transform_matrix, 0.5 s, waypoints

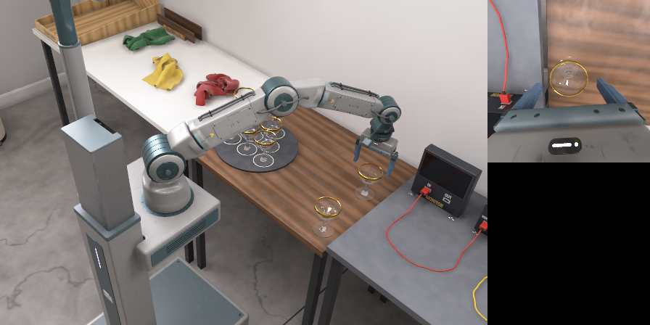R 635 -382 137, 0 0 -100, -12 99 0, 110. Base. Camera -602 -916 1220, 56 51 -65, 69 -73 3
matrix: -0.993 -0.116 -0.001 0.635 -0.116 0.993 0.004 -0.382 0.001 0.004 -1.000 0.137; gripper: 0.110
base: 0.000 0.000 0.000

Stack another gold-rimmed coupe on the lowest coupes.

matrix: -0.993 -0.116 -0.001 0.634 -0.116 0.993 0.004 -0.381 0.000 0.004 -1.000 0.102
